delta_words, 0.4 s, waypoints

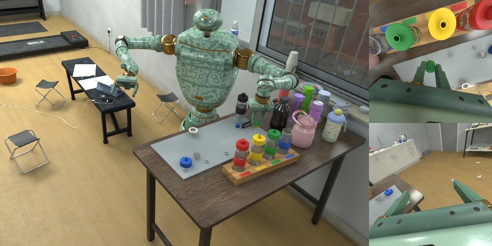R -287 864 1623, -11 30 -95, -99 1 12, 110. L 411 870 1407, -2 100 0, -100 -2 -7, 24. Base. Camera 1840, 3 54 84, 100 -6 0

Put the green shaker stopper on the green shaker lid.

R right 0 L right 73 up 32 near 34 tipaway 0 close 24 B500500500
